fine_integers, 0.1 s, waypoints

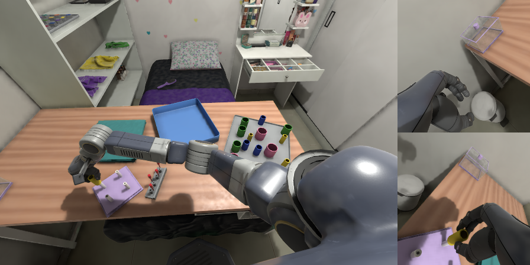R 511 210 112, 0 -1 -100, 43 91 -1, 14, tips 15 32 124, 25 63 126, 6 59 125, -10 43 56, -22 42 51. L 342 495 166, 0 0 -100, -61 -80 0, 29, tips 14 -25 124, 24 -69 125, 6 -69 125, -10 -40 66, -21 -39 60. Base. Head -26 49. Camera 104 -32 665, 59 -29 -75, -44 -90 0
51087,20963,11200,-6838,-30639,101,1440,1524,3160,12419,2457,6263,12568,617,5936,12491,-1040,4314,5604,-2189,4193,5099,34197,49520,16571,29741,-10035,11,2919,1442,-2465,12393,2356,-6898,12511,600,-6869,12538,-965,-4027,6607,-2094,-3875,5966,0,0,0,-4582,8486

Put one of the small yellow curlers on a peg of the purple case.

51277,20840,11108,-6981,-30624,36,111,1644,3930,12224,2254,5682,12404,598,5732,12377,-1062,4345,5583,-2118,4108,5148,34220,49593,16573,29783,-9847,40,2994,1426,-2383,12384,2359,-6902,12509,603,-6879,12543,-971,-4032,6581,-2155,-3963,5876,-1,6,-1,-4576,8486
